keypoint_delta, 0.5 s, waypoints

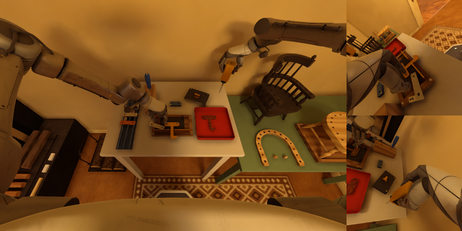R 290 458 608, 2 100 4, -90 0 43, 36, tips 14 23 134, 24 75 136, 6 75 135, -11 75 131. L -74 610 391, 1 100 0, -99 1 17, 18, tips 14 -26 134, 16 -73 135, 7 -47 80, -11 -44 71. Base. Head 0 55. Camera 681, 0 82 57, 100 0 0

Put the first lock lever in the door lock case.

R500499500486500506514500493t503539486i498477492m500488496r500494498 L500500500511500498489500502t502492500i501509500m500501500r500500500 B500500500
